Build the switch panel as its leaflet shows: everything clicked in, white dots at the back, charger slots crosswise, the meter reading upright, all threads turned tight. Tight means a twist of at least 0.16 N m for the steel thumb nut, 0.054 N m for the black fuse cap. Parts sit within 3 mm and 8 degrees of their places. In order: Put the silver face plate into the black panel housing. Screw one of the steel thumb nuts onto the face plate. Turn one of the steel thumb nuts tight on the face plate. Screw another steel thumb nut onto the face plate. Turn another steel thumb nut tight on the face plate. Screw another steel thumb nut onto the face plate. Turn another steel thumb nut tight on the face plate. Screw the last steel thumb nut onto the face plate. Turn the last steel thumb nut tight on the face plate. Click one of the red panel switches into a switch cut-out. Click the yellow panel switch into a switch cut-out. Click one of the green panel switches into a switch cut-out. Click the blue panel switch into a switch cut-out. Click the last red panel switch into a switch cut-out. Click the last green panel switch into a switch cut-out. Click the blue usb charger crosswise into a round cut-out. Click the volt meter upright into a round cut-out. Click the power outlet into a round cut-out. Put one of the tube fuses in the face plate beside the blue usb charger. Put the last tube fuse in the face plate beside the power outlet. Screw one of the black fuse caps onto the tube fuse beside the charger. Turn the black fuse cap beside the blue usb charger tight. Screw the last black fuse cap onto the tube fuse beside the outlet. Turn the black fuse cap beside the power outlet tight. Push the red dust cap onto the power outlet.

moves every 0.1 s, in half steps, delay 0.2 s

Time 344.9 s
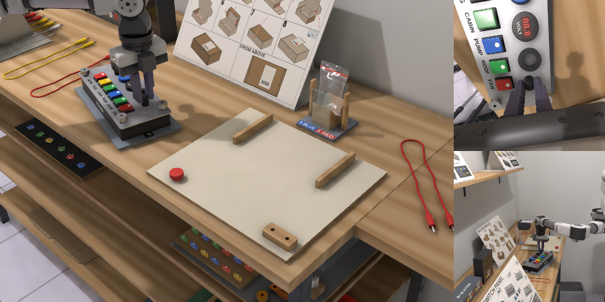C536 R447662530500600501588499548017e357601527

R499500499497622500500
R499500499499622501500
R499500499499622501500
R499500499499622501500
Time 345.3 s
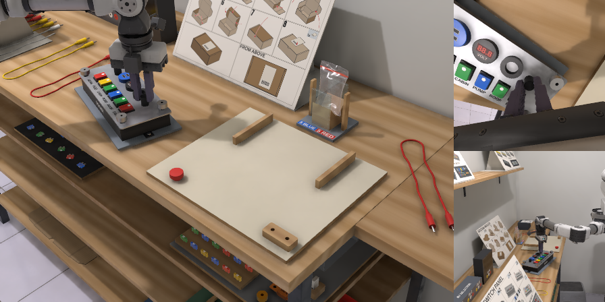C536 R447662530501600500594499466017e357604527

R499502499499622501500
R499502499499614501500
R499500499499574501500
R499500499499530501500
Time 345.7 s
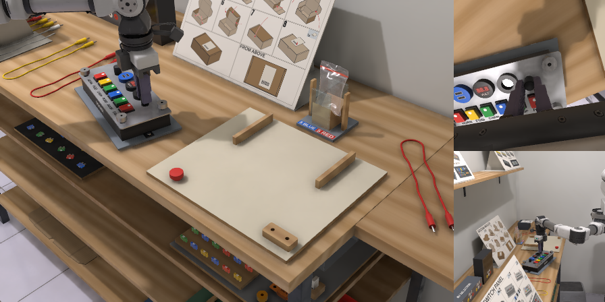C536 R447662530500600500537500407017e357606527

hold
hold
R499500499500500500510
R499500499500500500508
hold
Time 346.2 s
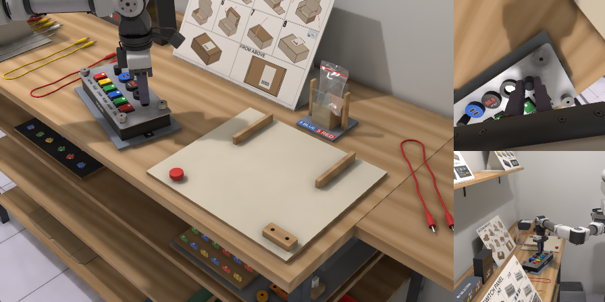C536 R447662530500600500515500401017e357607527

hold
hold
hold
R501500501499492501500
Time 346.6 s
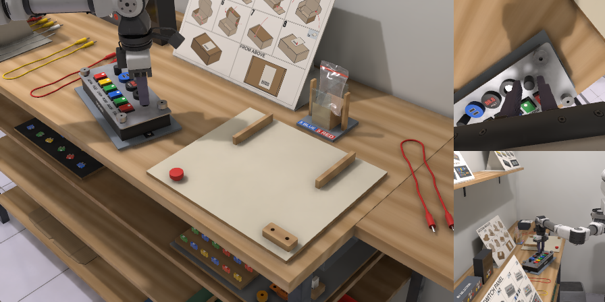C536 R446662530500600500515500401027e357607527

R500500500500454500500e500502500
R500500500500412500500
R500500500501388499500
R501500501501384501500
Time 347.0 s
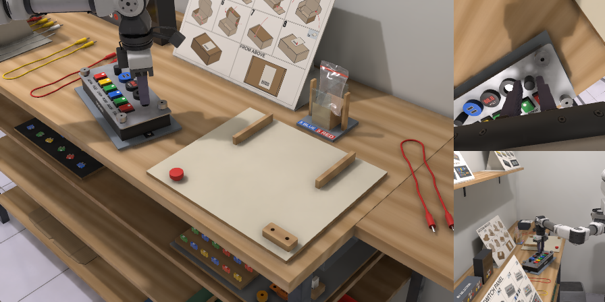C536 R446662530500600500526500404025e357607527

R500502500501384501500e497494500
R500500500501382501500
R500500500500382500500
R500500500500382500500
